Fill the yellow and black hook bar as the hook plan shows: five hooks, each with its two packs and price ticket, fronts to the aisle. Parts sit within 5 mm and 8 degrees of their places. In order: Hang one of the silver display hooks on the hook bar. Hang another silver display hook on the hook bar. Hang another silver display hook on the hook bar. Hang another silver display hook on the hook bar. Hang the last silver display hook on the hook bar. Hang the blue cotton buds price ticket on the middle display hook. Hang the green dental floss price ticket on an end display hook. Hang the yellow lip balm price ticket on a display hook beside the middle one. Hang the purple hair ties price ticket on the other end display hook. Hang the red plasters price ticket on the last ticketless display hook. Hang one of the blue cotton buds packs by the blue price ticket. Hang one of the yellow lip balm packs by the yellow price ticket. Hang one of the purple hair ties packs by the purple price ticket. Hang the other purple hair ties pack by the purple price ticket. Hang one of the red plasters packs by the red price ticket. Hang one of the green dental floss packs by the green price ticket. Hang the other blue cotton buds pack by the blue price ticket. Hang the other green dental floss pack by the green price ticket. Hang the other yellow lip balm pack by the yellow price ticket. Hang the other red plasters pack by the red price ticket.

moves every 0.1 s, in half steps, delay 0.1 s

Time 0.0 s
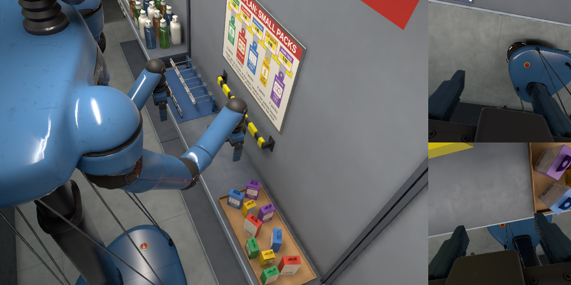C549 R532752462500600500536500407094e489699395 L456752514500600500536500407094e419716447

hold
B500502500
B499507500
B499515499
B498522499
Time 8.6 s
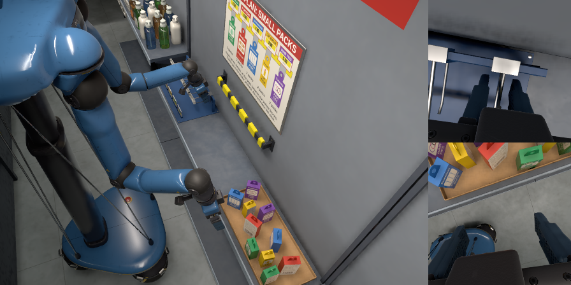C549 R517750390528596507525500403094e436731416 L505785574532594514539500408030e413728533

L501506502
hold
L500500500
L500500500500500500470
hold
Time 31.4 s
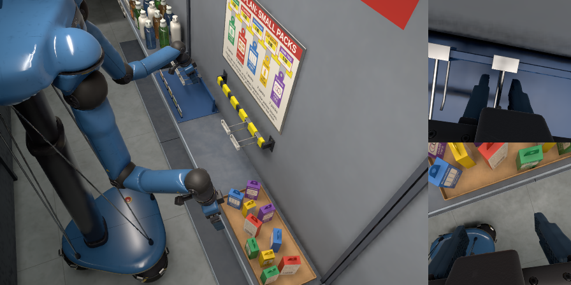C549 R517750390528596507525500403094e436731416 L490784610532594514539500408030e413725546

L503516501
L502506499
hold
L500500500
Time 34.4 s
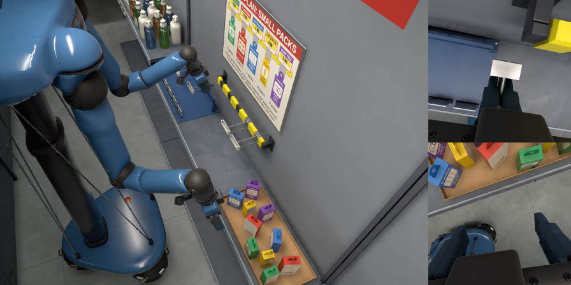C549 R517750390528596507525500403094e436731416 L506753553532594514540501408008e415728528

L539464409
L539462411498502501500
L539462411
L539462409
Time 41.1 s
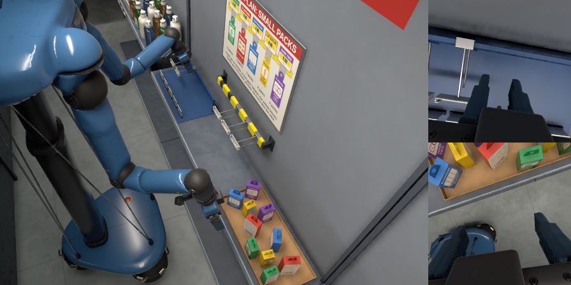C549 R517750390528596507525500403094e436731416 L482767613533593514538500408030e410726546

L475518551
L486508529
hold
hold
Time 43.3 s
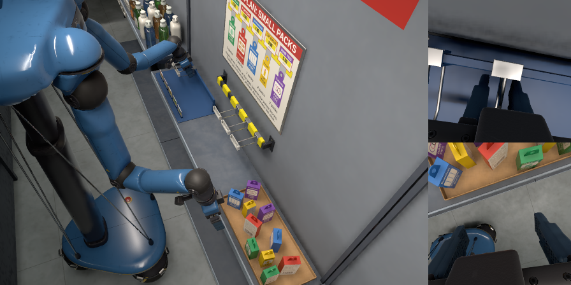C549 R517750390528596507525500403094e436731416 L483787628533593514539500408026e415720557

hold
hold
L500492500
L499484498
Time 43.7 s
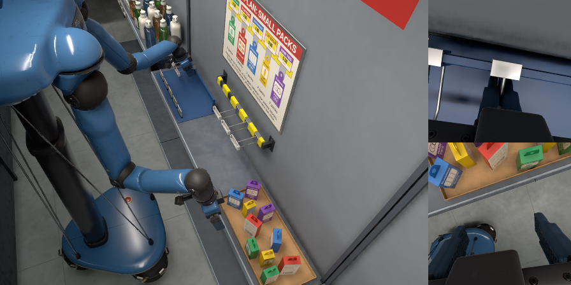C549 R517750390528596507525500403094e436731416 L483787628533593514539500408008e415720557

L497472497
L491462495
L478454483
L470450469
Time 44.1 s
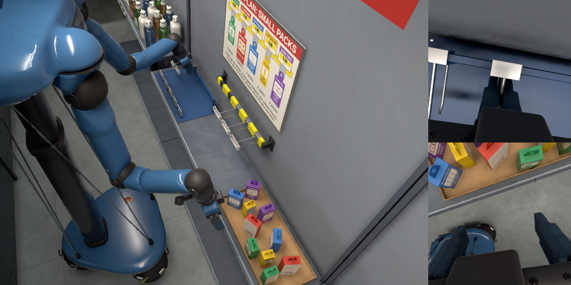C549 R517751390528596507525500403094e436731416 L482782627533593514539500408008e414721556

L483454448
L505456431
L523460419
L536462412
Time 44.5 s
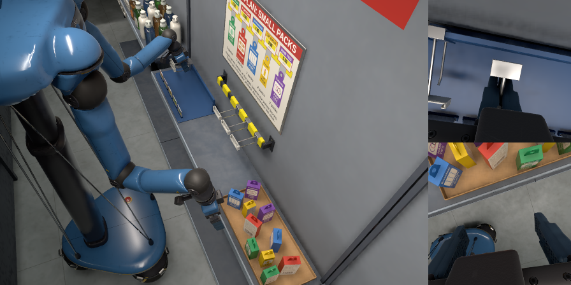C549 R517750390528596507525500403094e436731416 L479771617533593515540500408008e409726547

L540464408
L540464408
L539462409498500501500
L539462409
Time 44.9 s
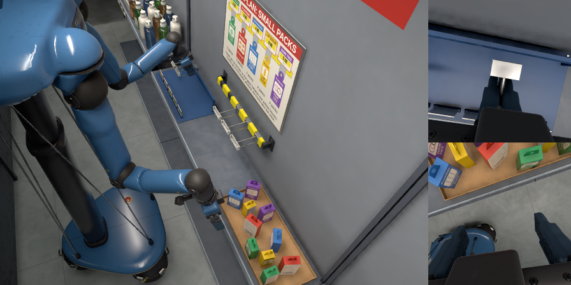C549 R517751390528596507525500403094e436731416 L487763597533593515540501408008e408728539

L539462411
L541462410498502501500
L540462408
L541462410
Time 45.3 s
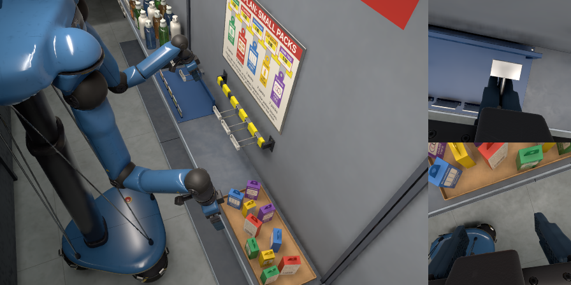C549 R517750390528596507525500403094e436731416 L495755577532594514540500408008e410728534

L539464411
L537464410499500503500
L539462409
L539460411
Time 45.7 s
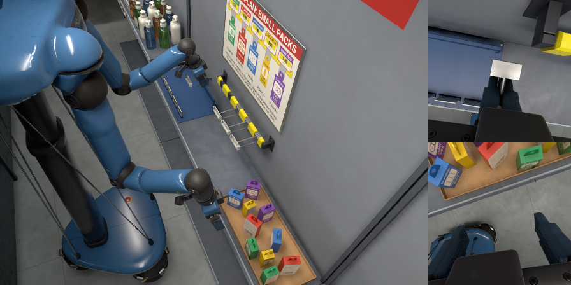C549 R517750390528596507525500403094e436731416 L504747557531594514540500408008e416727530

L539462411
L539464411
L538464413
L535464417
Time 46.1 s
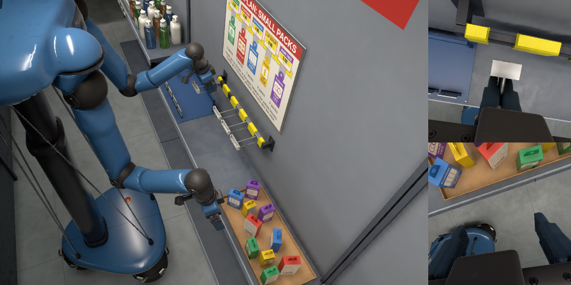C549 R517750390528596507525500403094e436731416 L512738536531594514540501408008e425724524

L526472436
L516482459
L508490482
hold
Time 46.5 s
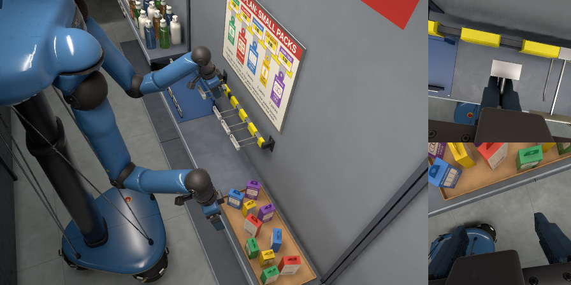C549 R517751390528596507525500403094e436731416 L518732522531594514540500408008e433720519

L500500500
hold
L500498500
L508496503
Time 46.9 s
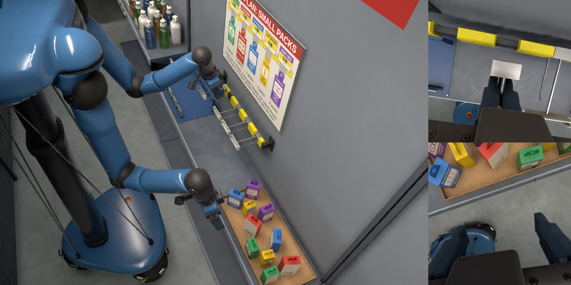C549 R517750390528596507525500403094e436731416 L519732521531594513539500408008e433720519

L518496508
L529496512499502503500
L532498515
L524506512
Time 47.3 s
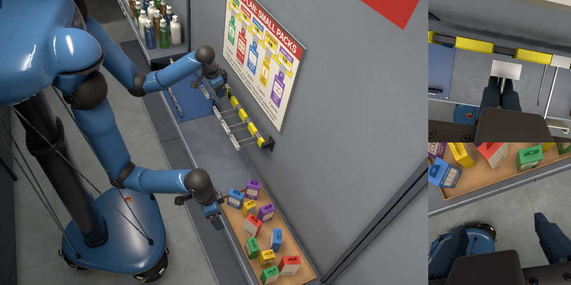C549 R517750390528596507525500403094e436731416 L522732523530594513539500408008e437718519

L513516506
L505518502
L500518500
L500518500
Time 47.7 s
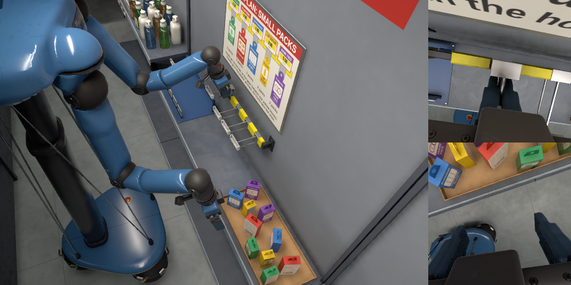C549 R517751390528596507525500403094e436731416 L526735525530595513539500408008e438717520

L501520502
L501520502
L500520500
L500522500501500497500
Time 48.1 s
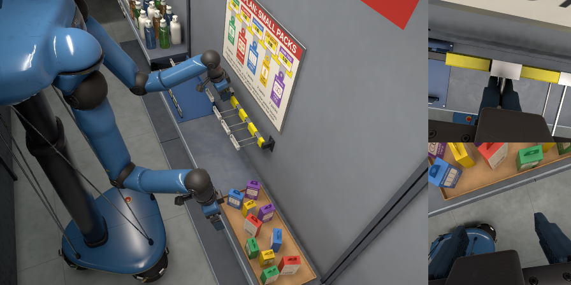C549 R517750390528596507525500403094e436731416 L526739525530595513539500408008e437718520

L500522500
L500518500
L500514500499500498500
hold
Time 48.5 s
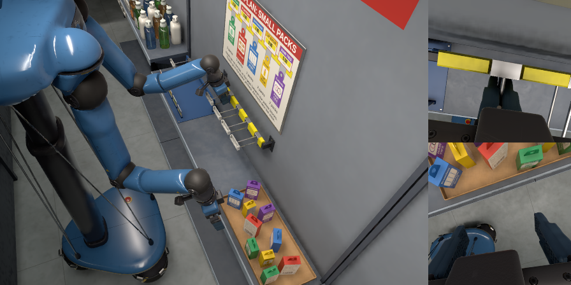C549 R517750390528596507525500403094e436731416 L526744525531594513539500408008e435719520

L500500500
hold
hold
L500500500500500500522
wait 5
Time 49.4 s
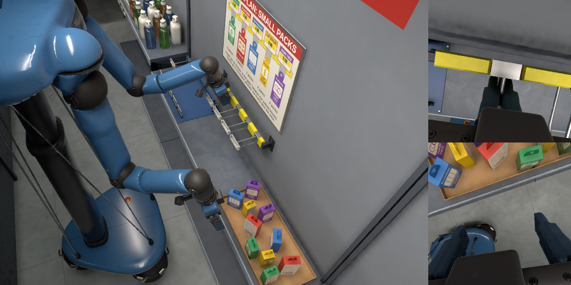C549 R517750390528596507525500403094e436731416 L527745525532594513539500408008e434720520

hold
hold
hold
hold
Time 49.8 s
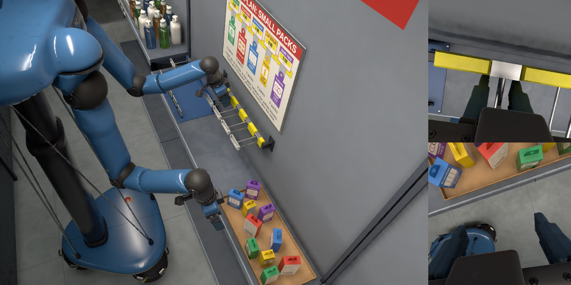C549 R517750390528596507525500403094e436731416 L527745525532594513539500408030e434720520

L497492499
L497480499
L493462499
L488442498
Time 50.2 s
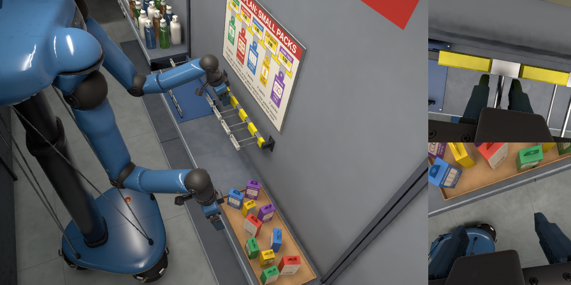C549 R517750390528596507525500403094e436731416 L526742525532594513539500408030e434719520

L481442512
L469460534
L457484558501500502500
L452504578
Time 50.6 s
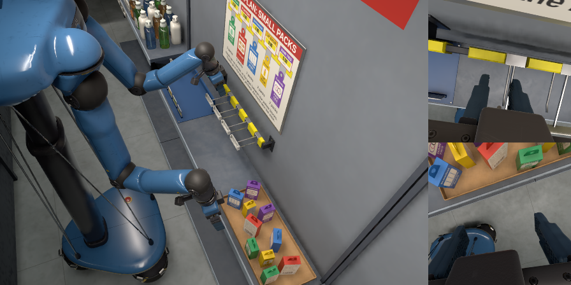C549 R517751390528596507525500403094e436731416 L521731529532594513539500408030e435719521

L454518588
L456528589
L458532588
L460534587
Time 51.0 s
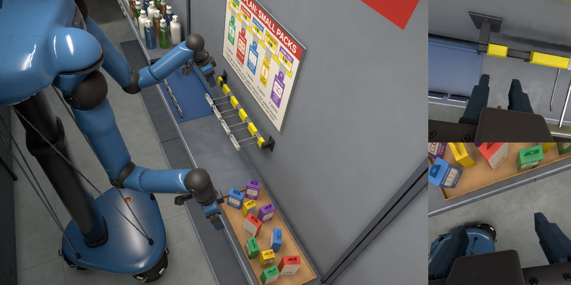C549 R517750390528596507525500403094e436731416 L511736549532594513538500408030e427723528

L460532587
L460532587
L459534590
L459534590502500499500
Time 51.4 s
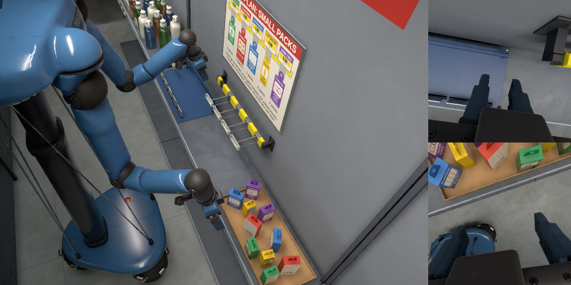C549 R517750390528596507525500403094e436731416 L502743569531594513538500408030e419726534

L460532587
L460532587
L458534588
L458534588
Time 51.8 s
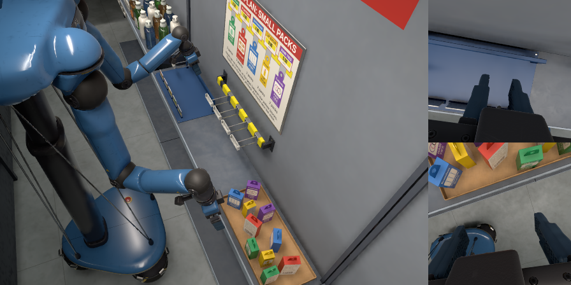C549 R517750390528596507525500403094e436731416 L493751589532594513538500408030e414726539

L461532589501498497500
L461532589
L458532588
L460532587
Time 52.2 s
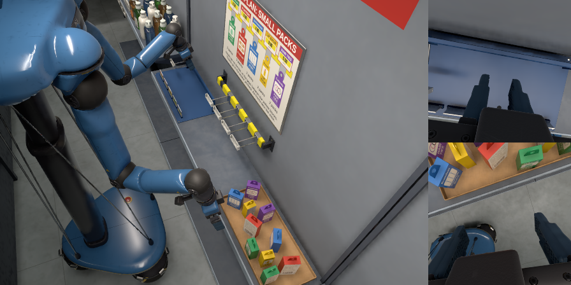C549 R517750390528596507525500403094e436731416 L484759609533594513539500408030e411726545

L460532587
L460532587
L460532587
L460530587
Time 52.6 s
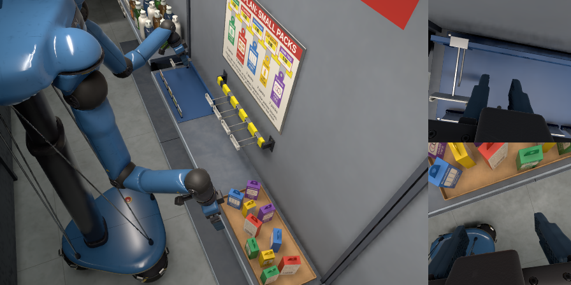C549 R517750390528596507525500403094e436731416 L476766629533593513539500408030e411723554

L467526572
L475518551
L486508529
hold
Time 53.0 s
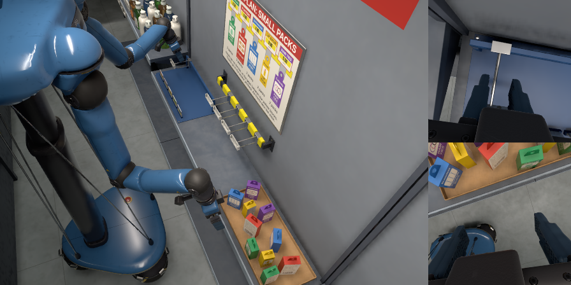C549 R517750390528596507525500403094e436731416 L469772643533593513539500408030e411718564

hold
hold
L500500500
L503506501
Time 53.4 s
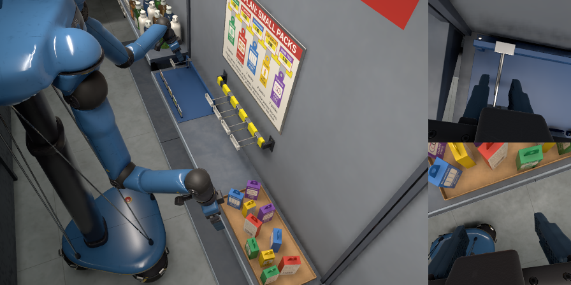C549 R517750390528596507525500403094e436731416 L469771643533593514539500408030e411718565

L508516503
L516532507
L523546508
L523550508
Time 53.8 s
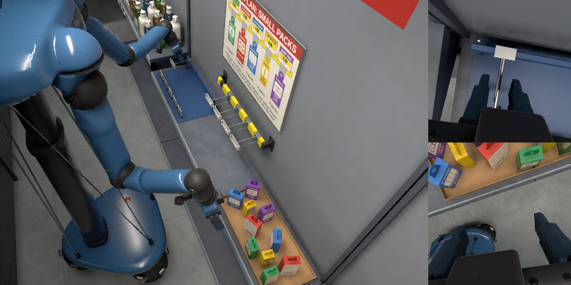C549 R517750390528596507525500403094e436731416 L471777644533593514539500408030e413716566

L518546508
L513534506
L507522501
L503512501
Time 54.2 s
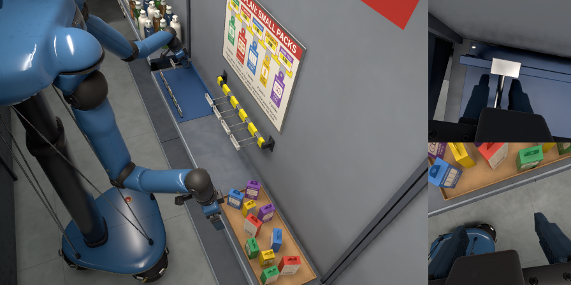C549 R517750390528596507525500403094e436731416 L475786646533594514539500408030e416712570

hold
hold
L500498500500500500470
hold
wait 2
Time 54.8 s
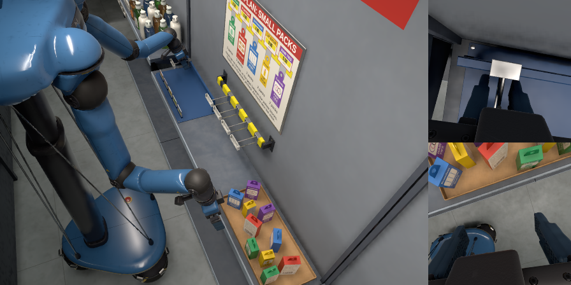C549 R517750390528596507525500403094e436731416 L476787646533593514539500408030e417712571

hold
hold
hold
hold
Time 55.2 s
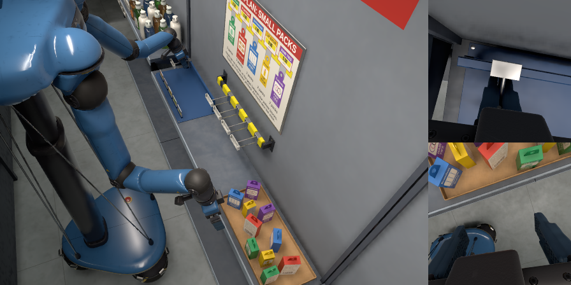C549 R517750390528596507525500403094e436731416 L476787646533593514539500408008e417712571

hold
L498494501
L498486501
L497472497
L493464492
L480458482
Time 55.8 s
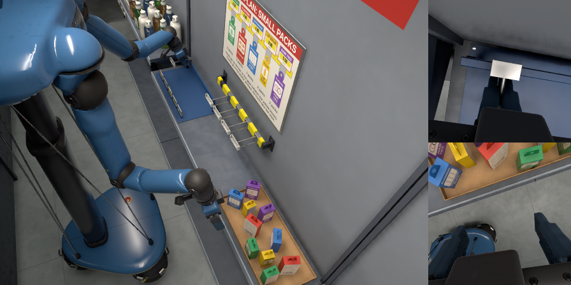C549 R517750390528596507525500403094e436731416 L475784646533593514539500408008e416713570

L471452471
L482452451
L503456432
L522460420
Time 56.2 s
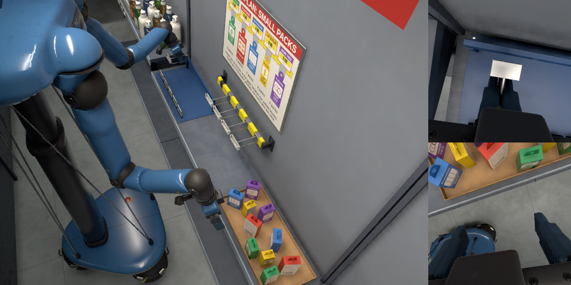C549 R517750390528596507525500403094e436731416 L471774639533593514539500408008e411719562

L536462412
L541462410
L541464410
L539464409
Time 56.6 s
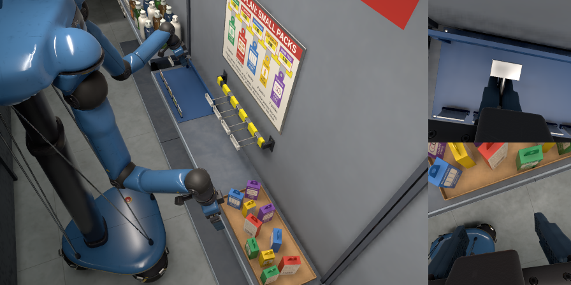C549 R517751390528596507525500403094e436731416 L477765621533593514539500408008e410725550

L539462409498500501500
L539462411
L541462410
L539464411
